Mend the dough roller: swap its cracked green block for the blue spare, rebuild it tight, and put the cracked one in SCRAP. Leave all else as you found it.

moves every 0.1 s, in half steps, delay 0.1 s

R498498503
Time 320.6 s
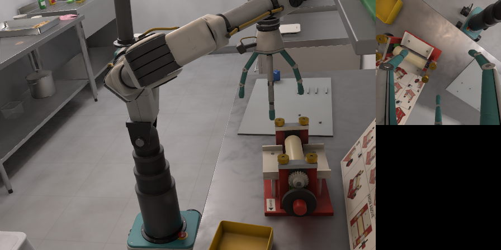C527 R539625511500600500516500599175t500404700i583548700m417548700e470567458

Rt500506500i495497500m505497500
Rt500512500i490494500m510494500
R498496503500498500500t500512500i490494500m510494500
Rt500511500i491495500m509495500
Rt500511500i490495500m510495500
R499498502t500511500i491495500m509495500
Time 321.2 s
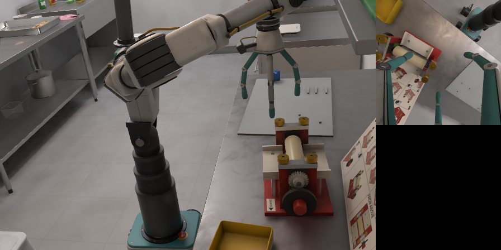C527 R539625511500600500515500599151t500419700i571541700m429541700e470567458

Rt500511500i491495500m509495500
Rt500511500i491494500m509494500
Rt500511500i491494500m509494500
Rt500511500i490494500m510494500
R497496505t500511500i490495500m510495500
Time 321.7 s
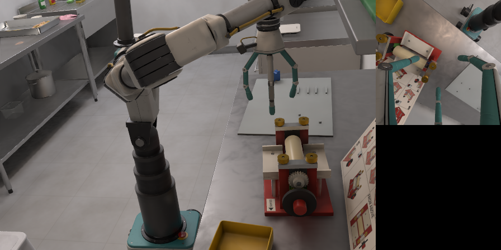C527 R539625511500600500515500599114t500438700i556532700m444532700e470567457

Rt500511500i490495500m510495500
Rt500512500i490494500m510494500
R497496505t500512500i490494500m510494500
Rt500512500i490494500m510494500
Rt500512500i489494500m511494500
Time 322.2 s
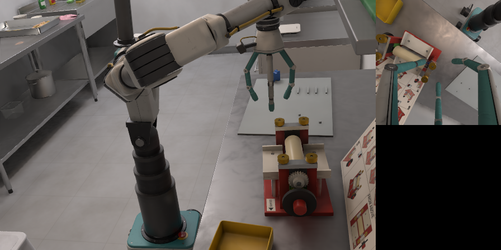C527 R539625511500600500515500599073t500459700i538522700m462522700e470567458

Rt500512500i489494500m511494500
Rt500511500i489494500m511494500
Rt500506500i495497500m505497500
Rt500503500i495497500m505497500
R498494503t500508498i490494497m510494497
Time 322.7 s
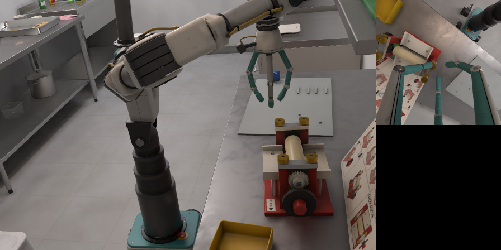C527 R539625511500600500515500599041t500475700i524514700m476514700e470567458

R498482503t500501500i498499500m502499500e504512493
R496464502i501500500m499500500e511514491
R496446502498500499500e513506492
R496438502t500499500e512496493
R498436503e511486498
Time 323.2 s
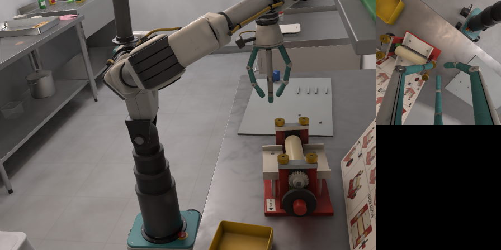C527 R539620511500600500515500599035t500477700i521512699m479512699e472568457

R498442503e508480498
R499444502e506476499
R498448503e504474498
R501446503e506474499
R501444503e507476500
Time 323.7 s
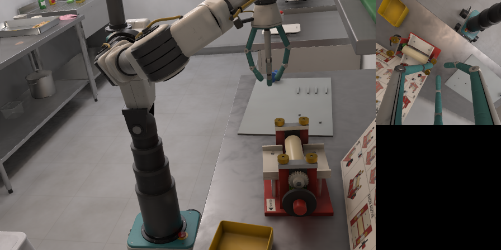C527 R539607511500600500515500599035t500476700i521512699m479512699e474562458

R501446503e507480500
R501456503e508490498
R499472502e508500496
Re505506496
hold
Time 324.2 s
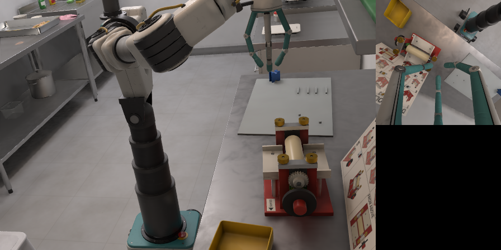C527 R539598511500600500515500599035t500476700i521512699m479512699e477559458

R498498503
hold
hold
hold
B500501500
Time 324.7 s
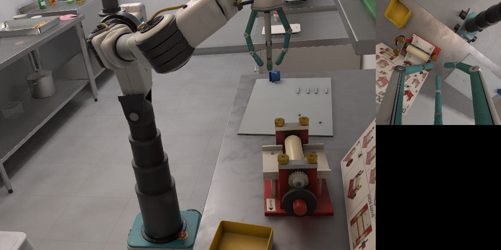C527 R539598511500600500515500599035t500476700i521512699m479512699e477559458

R498496503502500501500 B499509498
B497522495
B496537492
B495549490
B494557488
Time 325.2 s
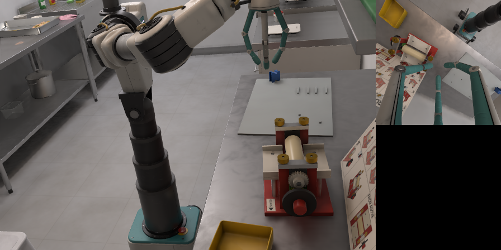C527 R538598521500600501517499598035t500476700i521512699m479512699e477559472

B493560488
B494559488
B495552489
B495542490
B496530493
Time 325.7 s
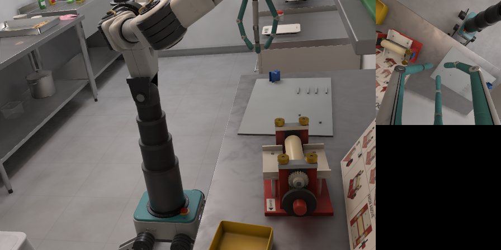C527 R537597549500600500521500598035t500476700i521512699m479512699e473559495

B498517496
hold
hold
hold
hold
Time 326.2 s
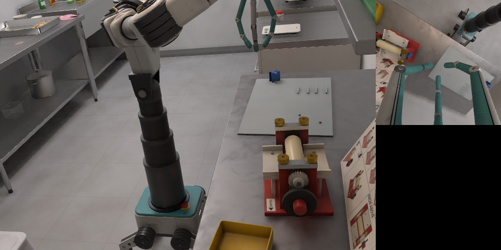C527 R537598551500600501522499598035t500476700i521512699m479512699e470560502

R498496511498500499500
hold
R501496513
hold
hold
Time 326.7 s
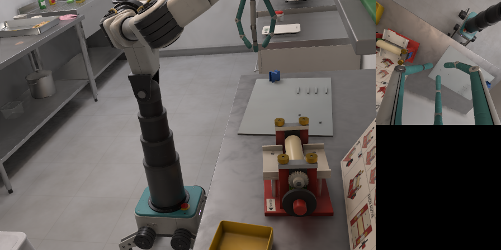C527 R537598552500600500522500598035t500476700i521512699m479512699e471559503

hold
R499498490500512500500e486492496
R504500476500526500500e478488493
R510512456500536500500e466482489
R517528439500542500500e464494486
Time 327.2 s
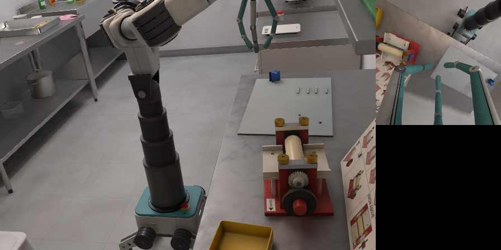C527 R537598549500600500530500595035t500476700i521512699m479512699e470558502

R525542426500544500500e467504485
R530552419498546499500e476516486
R533558414498546499500e484528487
R539562413498544499500e492530490
R543566411498544499500e496528492
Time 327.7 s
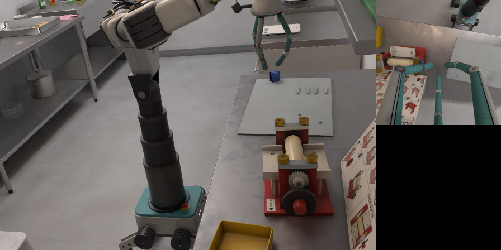C527 R544610531500600500562500579035t500476700i521512699m479512699e465560500

R545570410498544499500
R547572411498546499500
R549574415498544499500
R548572421498544499500
R544570431498540499500
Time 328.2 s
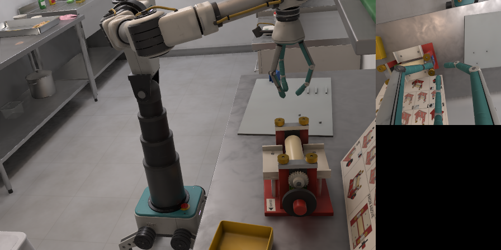C527 R554624514499600500582500558035t500476700i521512699m479512699e466564499

R533558450498534499500
R522544471499526497500
R509526487498516499500
hold
hold
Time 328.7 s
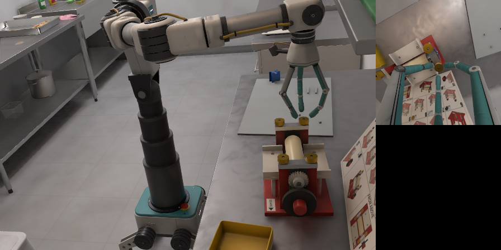C527 R559634504500600500592500540035t500476700i521512699m479512699e470568501

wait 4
R499496504
hold
hold
R499506504
R501518503501502498500
R499524502
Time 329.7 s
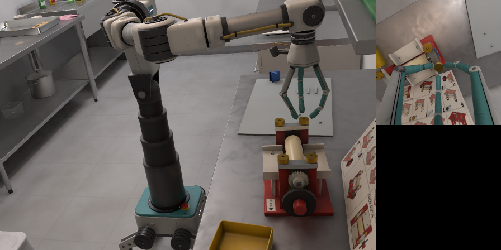C527 R560635505500600500592500539035t500476700i521512699m479512699e471569501

R499524502t500503500i498499500m502499500
R498514503500500500500t500505500i496498500m504498500
R498506503500498500500t500505500
Rt500505500i496498500m504498500
Rt500505500i496498500m504498500
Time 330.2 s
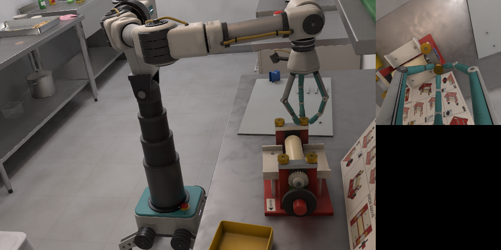C527 R560639505500600500592500539027t500481700i518510699m483510699e470570500

Rt500501500i500501500m504498500
Rt500504499i496498499m503498499
Rt500510497i488493496m511493496
Rt500513495i484490494m514492494
R498498503500476500500
R499496502500430500500i486492495
R499496502498390499500
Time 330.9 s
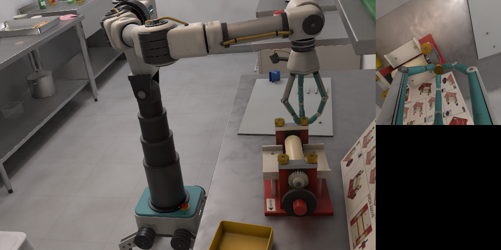C527 R560639504500600501589500545022t500484699i516509699m485509699e470571500

R501496503498366499500t500511497m514492495
R501496503500358500500e505500503
R501496503500356500500t500513496i484490494m516491494
R501496503500356500500t500511497i486492495m514492495
R501496503500356500500
